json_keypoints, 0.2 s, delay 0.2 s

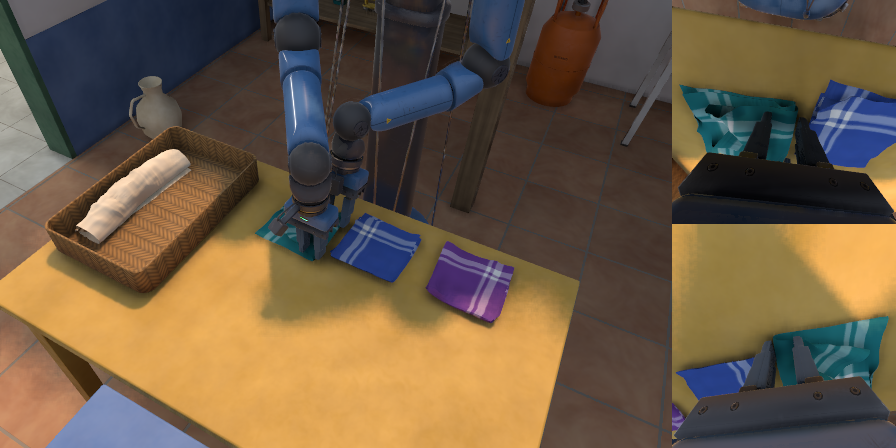R 471 60 23, 0 0 -100, -3 -100 0, 27. L 367 59 23, 24 -1 -97, 3 100 0, 35. Base. Camera 1052 417 810, -61 -32 -72, -48 88 2
{"right": {"points": [471.2, 59.7, 142.7, 471.3, 83.8, 22.8, 470.0, 36.3, 22.6]}, "left": {"points": [338.0, 60.0, 139.5, 368.0, 86.7, 23.1, 366.3, 31.9, 23.0]}, "base": [0.0, 0.0, 0.000]}

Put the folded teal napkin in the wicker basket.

{"right": {"points": [471.1, 60.0, 138.5, 471.3, 84.1, 18.6, 469.9, 36.7, 18.4]}, "left": {"points": [339.6, 60.0, 136.6, 369.5, 86.7, 20.2, 367.8, 32.0, 20.1]}}
